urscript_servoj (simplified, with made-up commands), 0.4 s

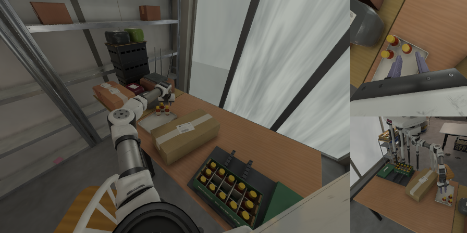R joints -12 94 99 60 96 58 -29, 969 -237 142, 45 -18 -88, -38 -93 0, 36. Torso joints 619. Base. Head -21 41. Camera 249 -30 668, 70 -26 -66, -35 -94 0
servoj([-0.2134, 1.6397, 1.7279, 1.0446, 1.6724, 1.0187, -0.5122])
rq_move(172)
set_torso([0.619])
set_base([0.000, 0.000, 0.0000])
set_head([-0.3585, 0.7215])

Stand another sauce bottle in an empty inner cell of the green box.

servoj([-0.1666, 1.6139, 1.7507, 0.9596, 1.7026, 0.9982, -0.5659])
set_head([-0.3559, 0.7218])
